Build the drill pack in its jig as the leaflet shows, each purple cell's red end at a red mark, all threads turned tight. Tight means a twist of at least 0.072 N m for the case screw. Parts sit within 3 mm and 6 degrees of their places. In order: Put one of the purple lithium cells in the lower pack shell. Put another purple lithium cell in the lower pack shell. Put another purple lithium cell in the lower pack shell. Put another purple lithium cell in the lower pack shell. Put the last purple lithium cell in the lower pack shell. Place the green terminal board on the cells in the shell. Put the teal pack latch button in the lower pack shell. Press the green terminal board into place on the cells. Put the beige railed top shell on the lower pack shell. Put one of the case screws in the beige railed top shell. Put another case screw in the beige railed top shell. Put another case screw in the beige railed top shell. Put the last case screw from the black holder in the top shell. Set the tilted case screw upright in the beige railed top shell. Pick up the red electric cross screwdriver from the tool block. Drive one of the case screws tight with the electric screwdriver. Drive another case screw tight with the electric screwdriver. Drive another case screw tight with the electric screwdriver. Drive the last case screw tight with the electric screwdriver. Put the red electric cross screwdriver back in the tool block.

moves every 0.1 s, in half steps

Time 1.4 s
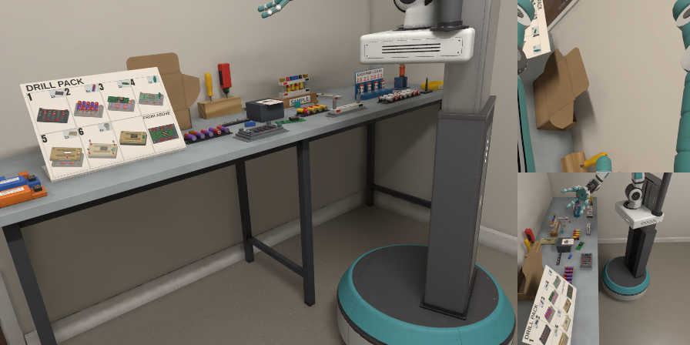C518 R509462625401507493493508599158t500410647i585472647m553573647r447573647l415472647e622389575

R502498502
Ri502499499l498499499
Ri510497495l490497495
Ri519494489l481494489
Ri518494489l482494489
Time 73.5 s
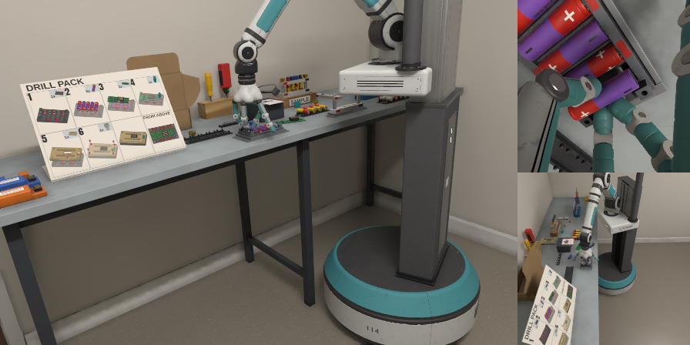C518 R490573597497600503418500442012t500483647i595469643m508510645r492510646l411471645e562437607

hold
hold
R502504502t500512494i504499498m500495498r501493497
Rt500504498i501500499m501498499r500497499
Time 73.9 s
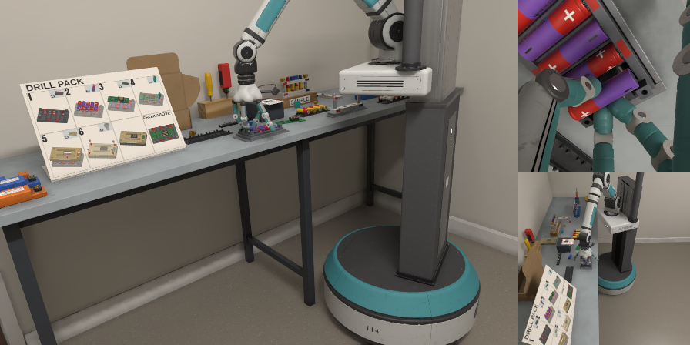C518 R490573597497600503418499442012t500482647i596469643m508510645r493510646l411471645e562438608

Rt500500499i499500500m500501500r500501500
R502502502t500500499i499500501m501501500r499501500
R502500502t500500499i497501502
R502496502m502502501r498502501
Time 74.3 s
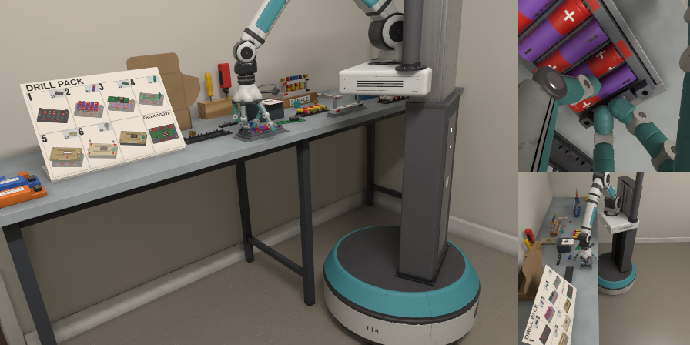C518 R490574597498600503418500442013t500481646i595469643m508510644r493509645l411471645e562438608

R502492502498500498500t500497500i502499499m504505501r496505501l496499498
R502486502495500497500t500498500i504499498m504506501r495506501
R507482505495500497500t500499500i507498495m502504501l493498496
R513484508i510497492m501503501r498503501l488496493
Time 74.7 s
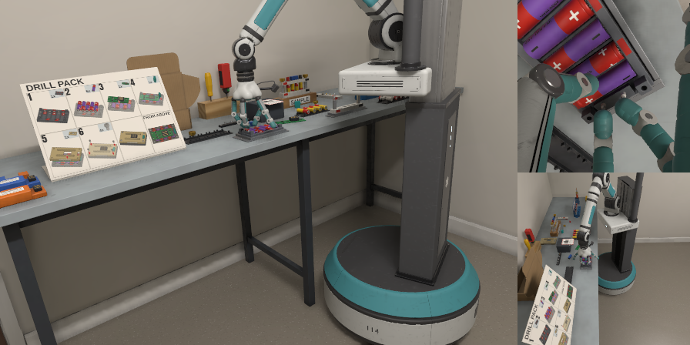C518 R491571598500600500418500442023t500479646i597469642m511515645r488515646l406470642e562437609

R511490504i508497494l487496492
R504494501i514495489m501501501r500501501l488496492
Rl490496492
Ri507498494l492497493
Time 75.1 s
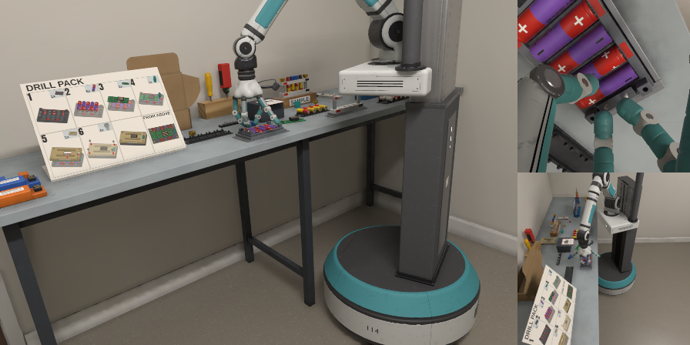C518 R491570598500600500418500442025t500479646i609465633m512516646r488516647l392465633e564436609

Rt500501500i506498495m499499500r501499500l494498495
Rt500505500m497496500r503496500
hold
Rt500505500m497496500r503496500
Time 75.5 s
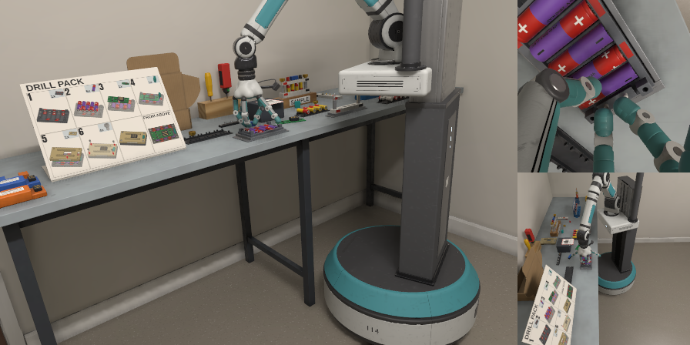C518 R491570598500600500418500442017t500483647i612463630m510513647r490513647l387463629e564436609

Rt500505500m497496500r504495500
Rt500505500m497496500
Rt500505500m497496500r504495500
Rt500505500m497495500r504495499
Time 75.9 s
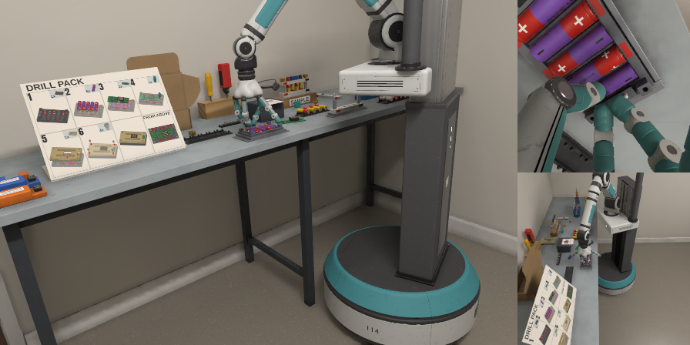C518 R491570598500600500418500442007t500489647i613463629m507509647r493509648l387463629e564436609

Rt500505500m496495499r505494501
Rt500505500m495494501r505494501
R502500500t500502500m495495501
R502504500t500508495i498501502m492492494r508491494l502501502
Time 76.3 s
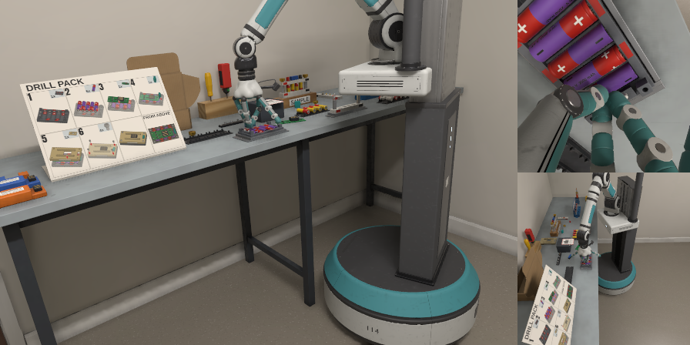C518 R491571598500600500418500442000t500493647i613463629m507505650r494505651l387463629e563436609

R502510500t500519487i495502505m486483486r515481487l504501504
R504514501t500522485i494502505m484482484r518480485l506502505
R504514501t500515490i494502505m488488490r513486490l506502505
R502512502t500507496i494502505m492494495r509492494l508503506
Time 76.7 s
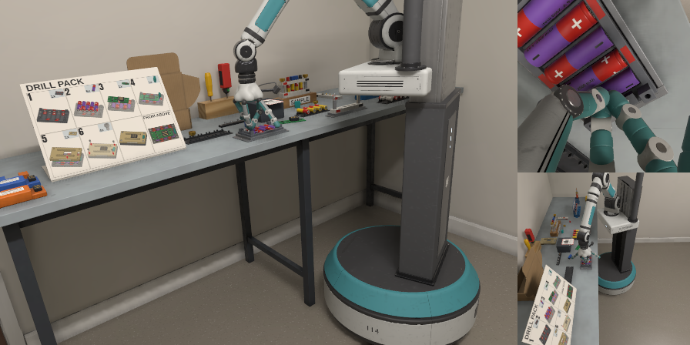C518 R491573598500600500418500442000t500494646i606466635m506503649r495502650l396466637e562437609

R502514500t500502499i494502505m495498498r505498498l509503506
R504514501t500502498i494502505m495499498l502500501
R504514501i498501502r505499498l496498497
Rt500503497i502499498r504500498l491497494
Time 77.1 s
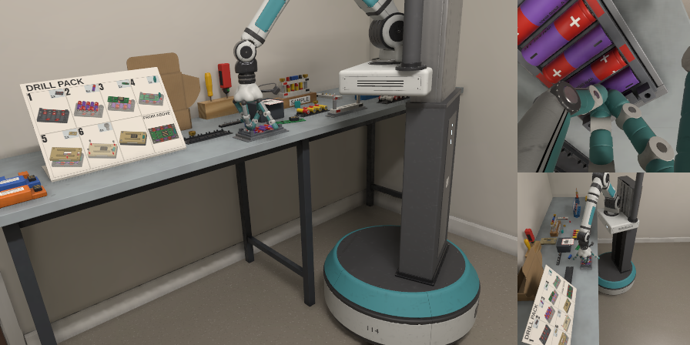C518 R491573598499600500418499442000t500491647i601467639m507502648r495502649l403468642e562437609

Ri504499497m496500499l491497493
R507510503t500503498i504498497m496500499r504501499l493498495
R507492503
R509474505t500503498i503499497l500501500
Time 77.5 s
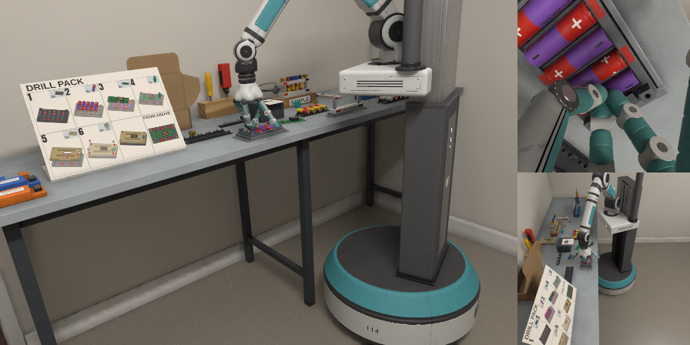C518 R491572598500600500418500442000t500491646i605466636m507503649r495502649l394465635e562437609

R521466519m496499498r504501499l500500499
R539472538
R548486549i497501502l502500501
R548494549i496501503l503501502
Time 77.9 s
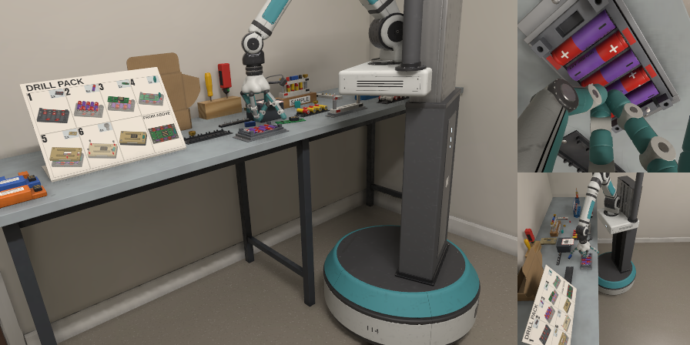C518 R499568607499600500418499442000t500491646i605466636m508503648r495502649l396466636e569432613

R529498530t500502498
R512498510r504502499
hold
R502498500
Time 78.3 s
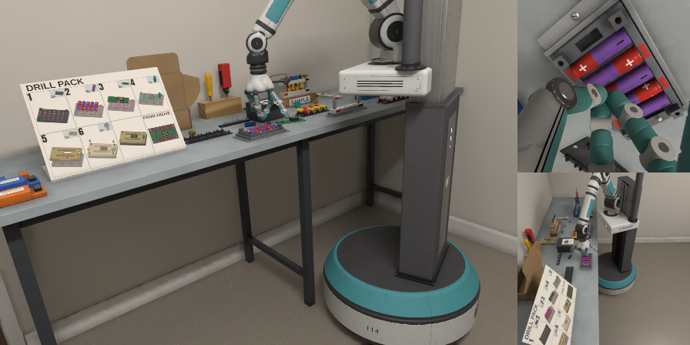C518 R502568609500600500418500442000t500491645i602467638m508503648r495502649l398467638e571430614

Rm497499499r503502500
Rt500490504i498501501m505509503r495513504l502501502
Rt500465509i493503504m522533508r478537509l508502505
Rt500437507i487504507m537554505r459562503l513504507
Rt500430498i487504507m541560497r457561497l514504507
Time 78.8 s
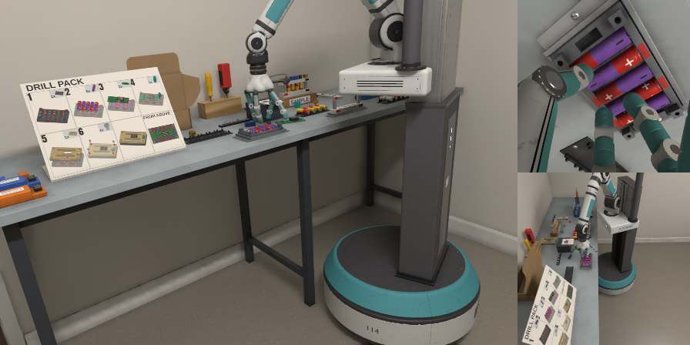C518 R502568609500600500418500442060t500460654i596469642m524528656r479530658l405469642e571430614

Ri490503505m529543492r467545490l510503505
Rr483523491
Rt500489496m506511494r492511494
Rt500495498r496505497
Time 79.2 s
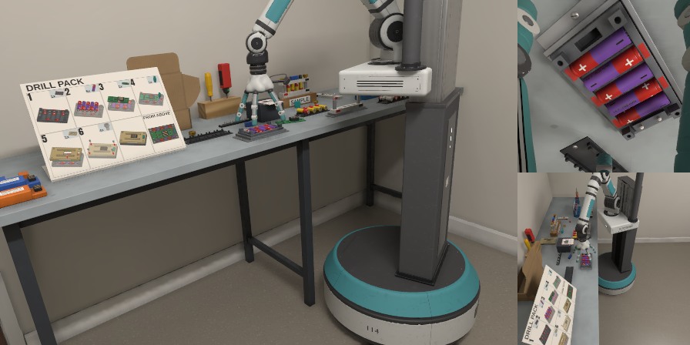C518 R502568609500600500418500442158t500410648i586472646m553570648r448572649l414472647e571430614

R502494502t500500499i498501500m500502498r499500498l502501500
R507466505500496500500t500506500i494502500m498497499r502496499l505502500
R511434508500492502500t500510500i492503500m495494500r505492499l508503500
R514412512500488502500t500511500i490503500m494492500r506492499l509503500
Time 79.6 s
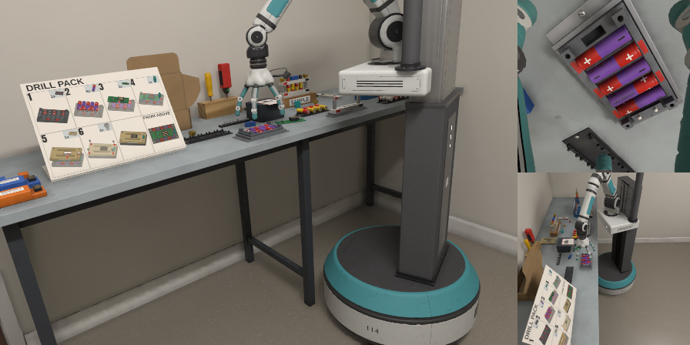C518 R502561610499600500420499440155t500414647i581474647m551569647r450569648l419474647e576427615

R516402514500486502500t500510500i490503500m493491500r506492499l510503500
R514398514501484504500t500508500i490503500m493491500r506492500l510503500
R514398514501482504500t500506500i490503500m494491500r506492500l510503500
R514398514501480506500t500505500i489504500m494491500r506491500l510503500
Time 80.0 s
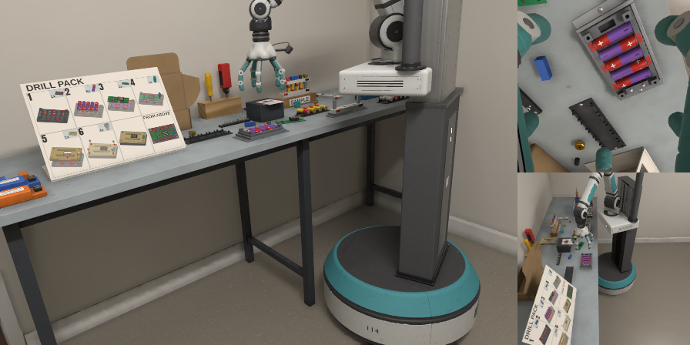C518 R505539613496600500428497430131t500425647i569478647m543558647r457559647l431477647e593420617

R514398514501478506500t500506500i489504500m493491500r506491500l510504500
R516398514501476504500t500507500i489504500m493491500r506491500l510504500
R516398514503476504500t500508500i489503500m493491500r507491500l510504500
R514400514503474504500t500508500i489503500m493491500r507491500l511503500
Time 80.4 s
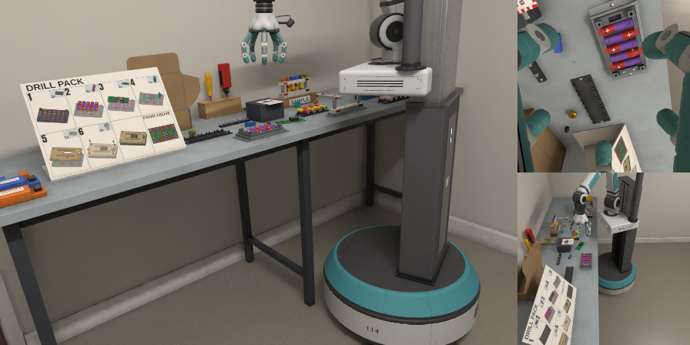C518 R508516616492600500442495419109t500433647i556482647m535548647r464549647l443482647e608417618

R514400514503474504500t500509500i489503500m493491500r507491500l511503500
R514400514502474502500t500509500i489504500m493490500r507491500l511503500
R517402518502474500500t500509500i489504500m493490500r507490500l511504500
R534426535504478499500t500509500i488504500m493490500r507490500l512504500
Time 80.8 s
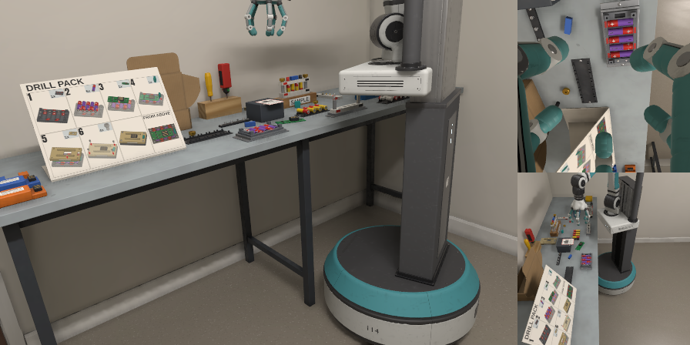C518 R511494619490600500460496408084t500444647i544486647m527537647r472539647l455485647e618416618

R553456554504484499500t500510500i488504500m493490500r507490500l512504500
R563488565504488499500t500511500i490503500m495494500r507490500l512504500
R561516565504490499500t500511500i495502500m496495500r503495500l506502500
R544554546504484497500t500511500i496501500m497496500r503495500l505501500
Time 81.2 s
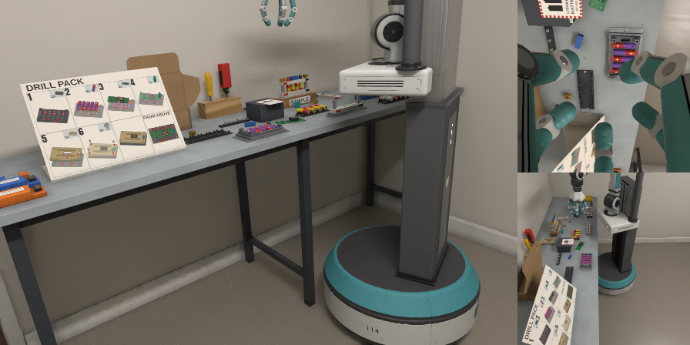C518 R523490633490599501470498405059t500456647i532490647m520528647r480528647l468490647e629417616

R525586526504478497500t500511500
R515600516504474497500t500506500
R512600514502474498500t500502499i498501499m499498499r502498499l502501499
R512600514502476498500t500503500i500500499m500500499r501500500l500500499
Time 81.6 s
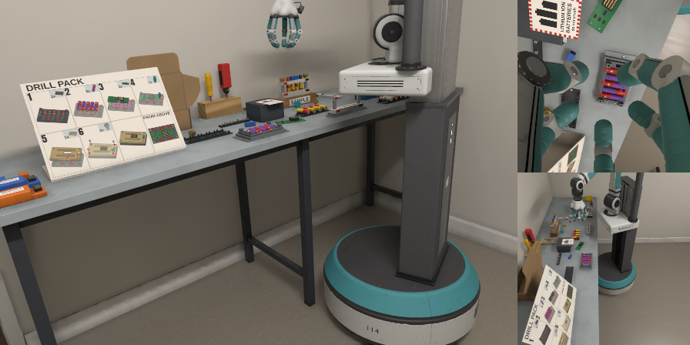C518 R527511637492600501489500401049t500466647i530490647m518525647r481525647l470490647e627417616

R514600514501476496500t500503500
R514598514501478496500i501500500
R513598516501480496500
R513598516501480494500
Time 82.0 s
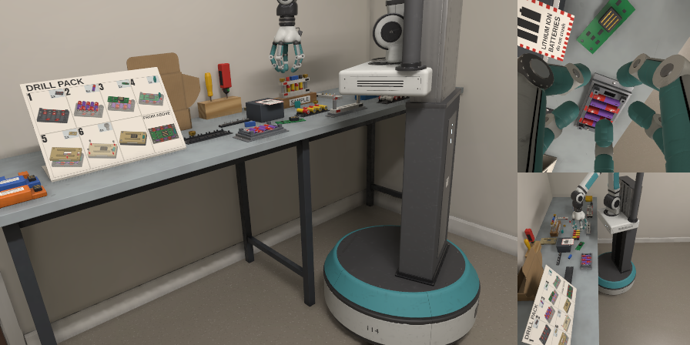C518 R530534640495600501506501400047t500469647i530490646m518526646r482526647l470490646e616416618

R510600515499480494500
R512598514499484496500
R516598514500486498500
R518598513500488498500
